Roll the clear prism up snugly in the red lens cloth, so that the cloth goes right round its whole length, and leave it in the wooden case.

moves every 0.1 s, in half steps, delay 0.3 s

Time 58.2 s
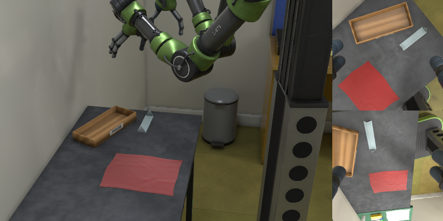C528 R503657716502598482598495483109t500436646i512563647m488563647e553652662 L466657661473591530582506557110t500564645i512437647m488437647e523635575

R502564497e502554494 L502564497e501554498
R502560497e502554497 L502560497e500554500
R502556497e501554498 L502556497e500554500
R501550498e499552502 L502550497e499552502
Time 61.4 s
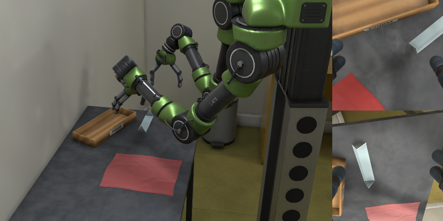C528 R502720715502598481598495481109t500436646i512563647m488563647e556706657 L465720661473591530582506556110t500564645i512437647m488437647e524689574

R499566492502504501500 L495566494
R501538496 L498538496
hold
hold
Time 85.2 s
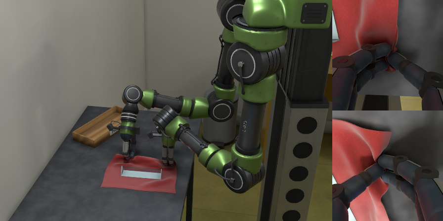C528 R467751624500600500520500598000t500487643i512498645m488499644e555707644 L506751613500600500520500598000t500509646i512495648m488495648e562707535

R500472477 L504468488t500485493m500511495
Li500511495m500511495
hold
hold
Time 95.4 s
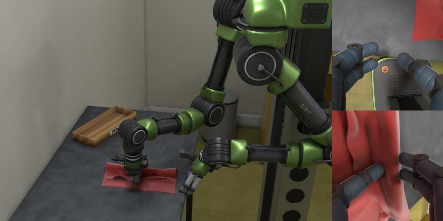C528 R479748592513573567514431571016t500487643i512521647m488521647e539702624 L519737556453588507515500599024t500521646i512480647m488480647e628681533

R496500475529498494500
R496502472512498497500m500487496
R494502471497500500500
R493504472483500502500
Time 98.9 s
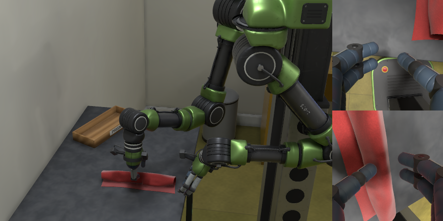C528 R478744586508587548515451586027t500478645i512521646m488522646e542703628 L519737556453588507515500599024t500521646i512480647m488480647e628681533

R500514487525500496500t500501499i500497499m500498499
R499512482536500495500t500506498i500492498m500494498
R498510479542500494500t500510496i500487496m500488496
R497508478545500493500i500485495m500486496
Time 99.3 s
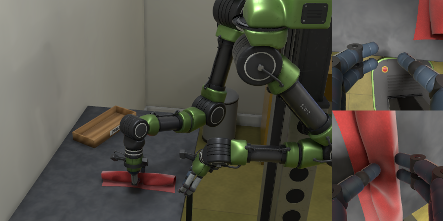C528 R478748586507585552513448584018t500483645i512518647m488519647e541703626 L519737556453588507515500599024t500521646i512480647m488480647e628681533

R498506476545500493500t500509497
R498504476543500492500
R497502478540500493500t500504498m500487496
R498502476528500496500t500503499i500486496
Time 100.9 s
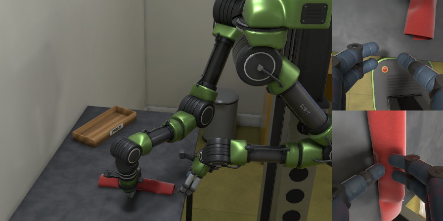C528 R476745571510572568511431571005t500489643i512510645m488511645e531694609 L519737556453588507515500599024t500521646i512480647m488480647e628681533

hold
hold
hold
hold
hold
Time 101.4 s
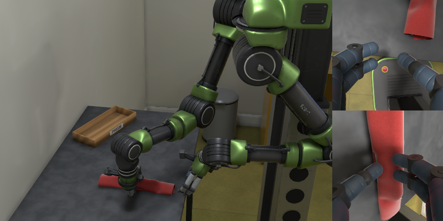C528 R476744571510573568511431572012t500485645i512514647m488514646e530694609 L519737556453588507515500599024t500521646i512480647m488480647e628681533

hold
R496488502486500502500t500491500i500508500m500509500 L500498503499500494500t500508500i500492500m500492500
R490478503472500504500t500483500i500517500m500517500 L500496507498500489500t500514500i500486500m500486500
R488470503461500506500t500481500i500519500m500519500 L498494509496500485500
R486468505456500505500t500487500 L499496512496500482500
R486470505455500507500i500507500 L499494512497500478500
R485472504455500507500 L499494512496500475500
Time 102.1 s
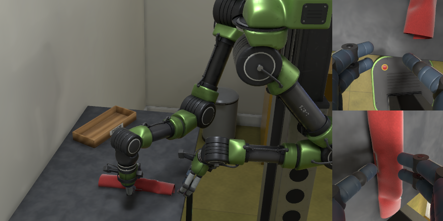C528 R475742571509581558512441580039t500471646i512527647m488527646e532696613 L519737557458590507515500599046t500532646i512469647m488469647e626683531

R485476504457500508500 L498492513496500472500
R483480502457500508500 L496494515494500471500
R485484504457500508500 L497494518495500466500
R485486504456500505500 L497494518495500464500
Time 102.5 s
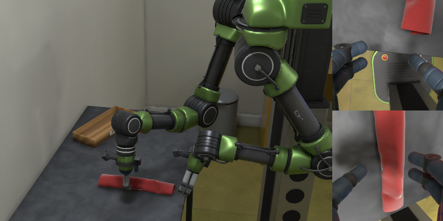C528 R472738570505593535514464592052t500465646i512534647m488534646e535700621 L518736558471595505515500599052t500535646i512466647m488466647e618689527

R485488504458500506500 L497492518495500464500
R485490504464500505500 L495492516494500468500
R490494503475502504500 L497492510495500476500
R496496502 L501496506
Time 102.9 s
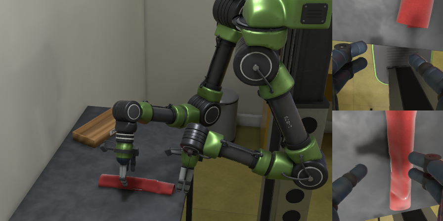C528 R469735570502599511515489598052t500465646i512534647m488534646e539703628 L518735561490599502515500599052t500535646i512466647m488466647e604697526

hold
hold
hold
hold
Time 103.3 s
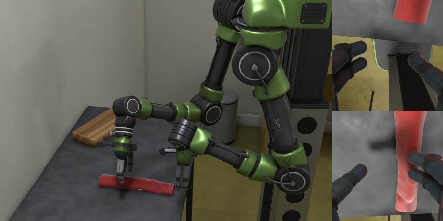C528 R467735570500600500516500599052t500465646i512534647m488534646e540703631 L518735562500600500515500599052t500535646i512466647m488466647e597701527

B503497500
B513489500
B525480500
B533473500
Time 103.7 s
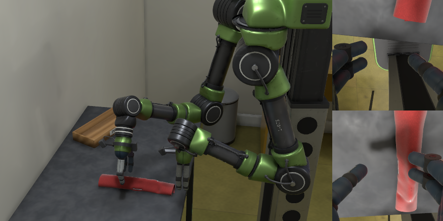C528 R467735570500600500516500599052t500465646i512534647m488534646e540703631 L518735562500600500515500599052t500535646i512466647m488466647e596701527

B533473500
B525479500
B512490500
hold
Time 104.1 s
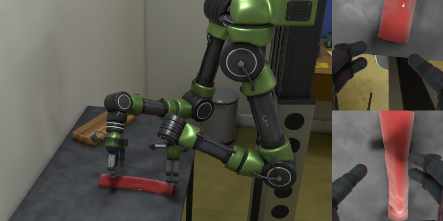C528 R455735581500600500516500599052t500465646i512534647m488534646e528704641 L505735573500600500515500599052t500535646i512466647m488466647e584701537

hold
hold
hold
hold
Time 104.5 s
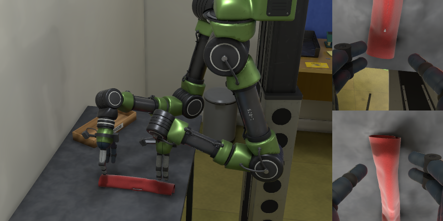C528 R453734583500600500516500599052t500465646i512534647m488534646e525704644 L503734575500600500515500599052t500535646i512466647m488466647e582700539

hold
hold
hold
hold
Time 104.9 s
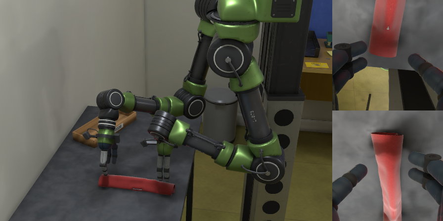C528 R452735583500600500516500599052t500465646i512534647m488534646e525703643 L502735575500600500515500599052t500535646i512466647m488466647e581701540

hold
hold
R500518503 L500518500500502500500
R502536504500502500500 L501536498
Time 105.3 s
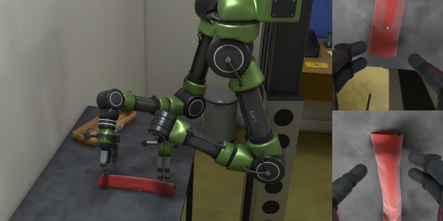C528 R452735583500600500516500599052t500465646i512534647m488534646e525703644 L503735575500600500515500599052t500535646i512466647m488466647e581701540

R503550502500504500500 L502550497500504500500
R503554502 L501554496
R502552501 L500554497500504500500
R502550501 L500550497
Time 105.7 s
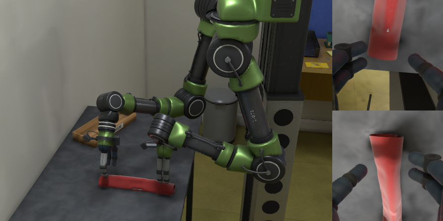C528 R452739583500600500516500599052t500465646i512534647m488534646e526704644 L502739575500600500516500599052t500535646i512466647m488466647e582700540

R502546501 L500544500
R502538501 L503538500
R502524501 L503524500
R502512501 L504512501
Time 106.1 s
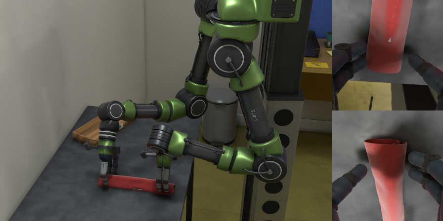C528 R452748583501600500517500598052t500465646i512534647m488534646e527704645 L502748574501600500518500598052t500535646i512466647m488466647e583700540

hold
L502500501
hold
hold
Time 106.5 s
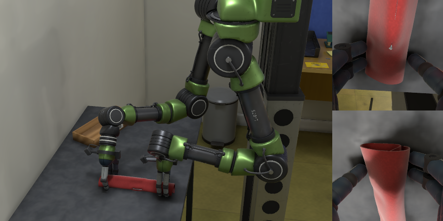C528 R452751583500600500517500598052t500465646i512534647m488534646e528704645 L502751574500600500518500598052t500535646i512466647m488466647e583700540

R504500501t500505500i500495500m500495500 L499500502t500495500i500505500m500505500
hold
Rt500505500i500495500 L499500502t500495500i500505500m500505500
Rt500505500i500495500m500496500 Lt500495500i500505500m500505500
Rt500505500i500495500m500496500 Lt500495500i500505500m500505500
Rt500505500i500495500m500496500 Lt500495500i500505500m500505500
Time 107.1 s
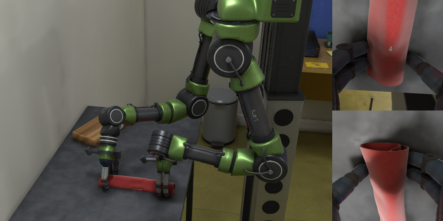C528 R452751583500600500517500598044t500469646i512530647m488530646e528705646 L502751574500600500518500598044t500531646i512470647m488470647e583700540

Rt500505500i500495500m500496500 Lt500495500i500505500m500505500
Rt500505500i500495500m500496500 Lt500495500i500505500m500505500
Rt500505500i500495500m500496500 Lt500495500i500505500m500505500
Rt500505500i500495500m500496500 Lt500495500i500505500m500505500
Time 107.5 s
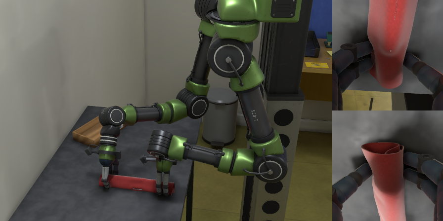C528 R452751583500600500517500598035t500474646i512525647m488526646e528705646 L502751574500600500518500598033t500525646i512474647m488476647e583700540

Rt500505500i500495500m500496500 Lt500495500i500505500m500505500
Rt500505500i500495500m500496500 Lt500495500i500505500m500505500
Rt500505500i500495500m500496500 Lt500495500i500506500m500506500
Rt500505500i500495500m500496500 Lt500494500i500506500m500506500
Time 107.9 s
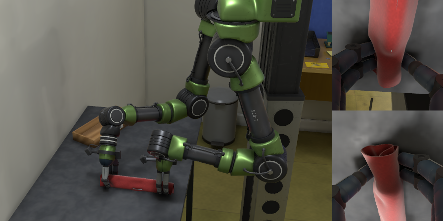C528 R452751583500600500517500598024t500479646i512520647m488521646e528705646 L502751574500600500518500598023t500520646i512479647m488481647e583700540

Rt500505500i500495500m500496500 Lt500494500i500506500m500506500
Rt500505500i500495500m500496500 Lt500494500i500506500m500506500
R502500501t500505500i500495500m500496500 Lt500494500i500506500m500506500
Rt500506500i500494500m500496500 Lt500494499i500507499m500506499
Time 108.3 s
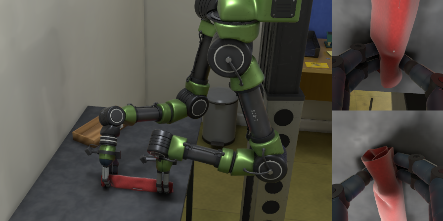C528 R452751583500600500517500598014t500484646i512514647m488517646e528705646 L502751574500600500518500598011t500514646i512485647m488487647e583700540

Rt500506500i500494500m500495500 Lt500493499i500507499m500507499
R502498501t500506500i500494500m500495500 L502500501t500493499i500508499m500507499
R502488501t500506500i500494500m500495500 L502488501t500498499m500507499
R502476501t500507499i500493499m500494500 L500476500i500503499m500508499
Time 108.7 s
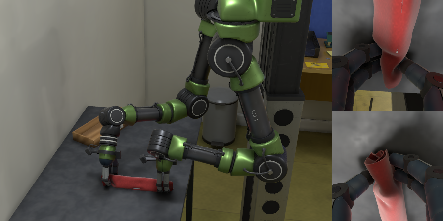C528 R452751583500600500517500598005t500489646i512509647m488514647e528705646 L502751574500600500518500598004t500511646i512488648m488491647e583700540

R502460501t500503499i500493499m500493500 L500460500t500488495i500510496m500509496
R502448501t500502498i500496498m500492499 L502450501t500479490i500515492m500514492
R503438500i500496498m500491498 L502440501t500473486i500521490m500519489
R503432500m500491498 L502434501i500520490
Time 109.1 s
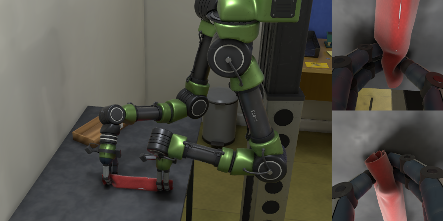C528 R453748583500600500517500598001t500491648i512507649m488511648e528705645 L501748574500600500518500598002t500512647i512490648m488494648e582700540

R503434500t500510496i500493497m500493497 L502434501
R502440501t500518492i500486494m500488494 L502442501
R502460501t500525486i500481490m500483490 L502460501
Rt500527485i500479489m500481489
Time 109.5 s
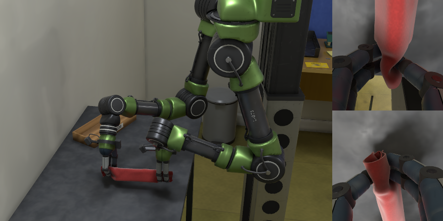C528 R453738583500600500517500598001t500488647i512506648m488507648e526704644 L501738574500600500518500598000t500509646i512492647m488493648e581701540

R500492500m500481490
R500496500t500525486
Rm500483491
R502498501
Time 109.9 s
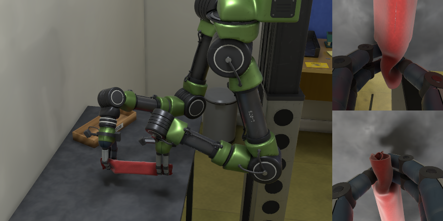C528 R453733583500600500517500598000t500490646i512505647m488505646e525704644 L501733574500600500518500598000t500509646i512492647m488493648e579702541

R499498514499504502500 L498500506499504502500
R494498535499510502500 L492500514499508504500
R487498568500520500500 L480498527497516508500
R481498598500528500500 L467498538496522509500
R480500620500534500500 L457498548494526511500
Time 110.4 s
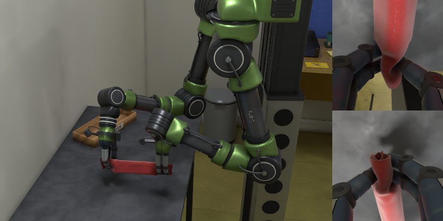C528 R452733585500600500519500598000t500490646i512505647m488505646e526704645 L501733575500600500519500598000t500509646i512492647m488493648e578702540

R481500633500538500500 L448500553495530514500
R483500640500540500500 L444500558494532515500
R486500642500540500500 L437498561494532515500
R489500642502542501500 L432498564494534515500
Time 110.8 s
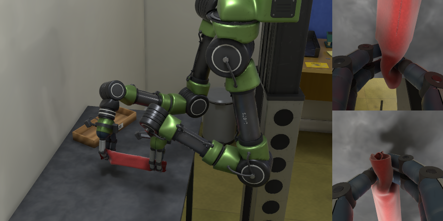C528 R449733603500600499536501593000t500490646i512505647m488505646e531706651 L494733582494600497532505594000t500509646i512492647m488493648e568705540

R492500641503542500500 L427498568494534515500
R495498641503544500500 L423498573494536515500
R496498642503544500500 L418498576495536516500
R499500642502546501500 L413498583495536516500
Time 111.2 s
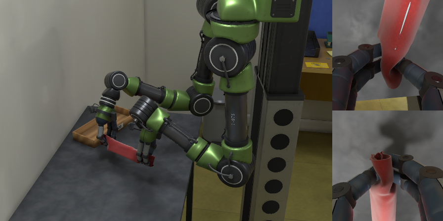C528 R447733627500600499558501582000t500491646i512505647m488505646e537707656 L482733592484599495549512586000t500509646i512492647m488493648e554707544

R503500640502548501500 L409498589495538516500
R506500636502548501500 L407498595492538517500
R508500630503546500500 L405498597492538517500
R508500623503546500500 L406498599494536518500
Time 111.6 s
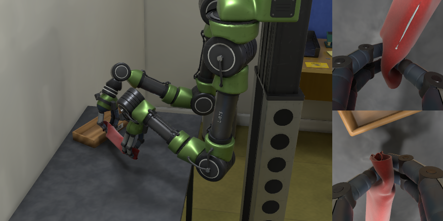C528 R446733650500600499577501564000t500491646i512505647m488505646e540707658 L467733606474597496565520573000t500509646i512492647m488493648e538707553

R508498616503544500500 L408498601495536516500
R507498608500544500500 L408498603495536516500
R508498600500542500500 L410498605494534515500
R508498593502542501500 L411498606495534516500
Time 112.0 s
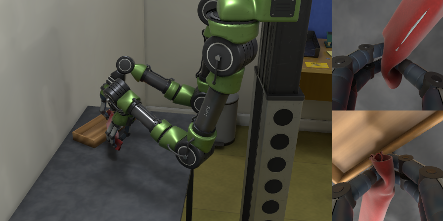C528 R447733672500600499591500541000t500491646i512504647m488505646e541707659 L451733623465594498577530557000t500509646i512492647m488493648e523702565

R509498589503540500500 L414498605495532516500
R506498582503540500500 L420498605496532515500
R505498574503536500500 L426498599495530514500
R503498560503532500500 L438498586496524512500
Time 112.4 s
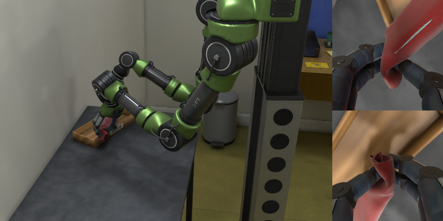C528 R448734688500600499598500518000t500491646i512504647m488505646e540707661 L435733641457590503583538540000t500509646i512493647m488493648e510694578

R502498544501524498500 L453498567497518510500
R502496527500516500500 L468498543500512507500
R502496514
L494498505
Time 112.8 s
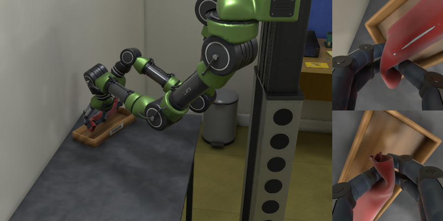C528 R448734700500600499600500498000t500491646i512504647m488505646e538707662 L424733657452587507586545525000t500509646i512493647m488493648e500682590

hold
hold
hold
R503518500 L500520497
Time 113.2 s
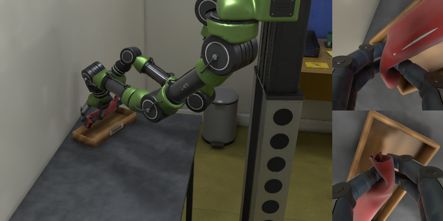C528 R448734701500600499600500495000t500491646i512504647m488505646e538707663 L422733660451587509586546523000t500509646i512493647m488493648e498679593

R503538500 L502540497
R507554498 L504554495
R508556496 L508556493
R510552493 L509552492
R512546491 L512548491
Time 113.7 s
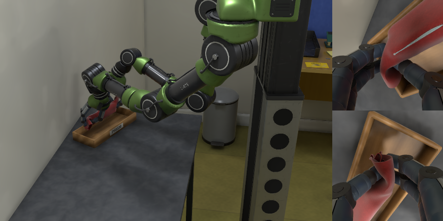C528 R448737702500600499600500495000t500491646i512504647m488505646e539707662 L422737660451587509586546523000t500509646i512493647m488493648e498679593

R511540488 L513540492
R508532489 L514532495
R507520490 L510518497
hold
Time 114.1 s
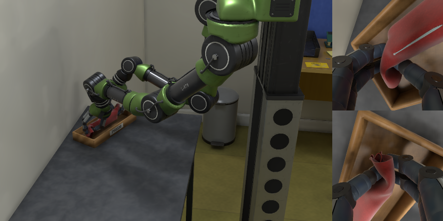C528 R449746701500600499600500495000t500491646i512504647m488505646e542707660 L423746660451587509586546523000t500509646i512493647m488493648e499680592

R502504497
hold
hold
hold
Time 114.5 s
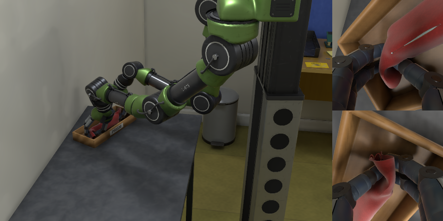C528 R450749700500600499600500495000t500491646i512504647m488505646e543707660 L424749660451587509586546523000t500509646i512493647m488493648e499680592

R501500498t500524487i500481490m500484492 Li500517491m500520490
Rt500516491i500488493m500491495 Lt500484491i500511494m500513493
R501498498t500501497i500503498m500504499 L502500497t500499497i500498498m500499497
Rt500490499i500513499m500513500 L502498497t500510500i500490500m500489499
R502496497t500488501i500515500m500514501 L502496497t500513500i500489500m500488499
R502492497t500487501i500514500m500514501 L504492498t500513501i500489501m500488500
R502482497t500495501i500506501m500506501 L505486496t500512501i500495500m500495500
